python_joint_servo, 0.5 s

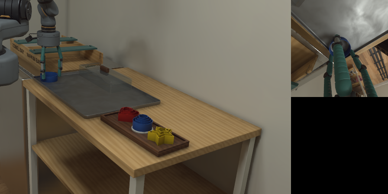R joints -35 -18 66 69 -14 53 33, 468 461 883, 0 -1 -100, 11 -99 1, 78. Torso joints 853. Camera -185 -1093 1397, 59 74 -34, 80 -60 8
arm.servo_j([-0.613, -0.314, 1.145, 1.206, -0.249, 0.930, 0.575])
arm.gripper.move(0.078)
torso.move(0.853)

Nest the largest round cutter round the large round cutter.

arm.servo_j([-0.527, -0.364, 0.974, 1.433, -0.229, 0.862, 0.549])
arm.gripper.move(0.072)
